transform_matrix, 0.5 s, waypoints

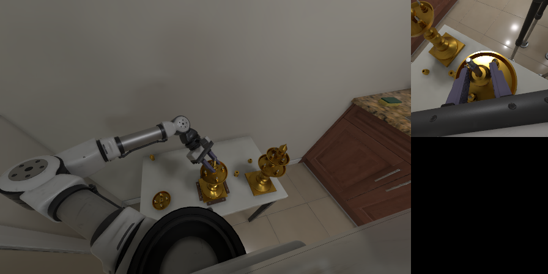R 523 -130 236, -50 -51 -70, -70 71 -1, 32. Base. Head -14 48. Camera 246 -19 747, 65 -16 -74, -25 -97 0
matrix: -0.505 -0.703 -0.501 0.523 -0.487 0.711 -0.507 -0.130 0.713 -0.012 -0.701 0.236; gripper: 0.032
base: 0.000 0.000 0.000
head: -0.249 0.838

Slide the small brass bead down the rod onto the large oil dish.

matrix: -0.506 -0.703 -0.500 0.523 -0.487 0.711 -0.506 -0.130 0.712 -0.013 -0.703 0.209; gripper: 0.042
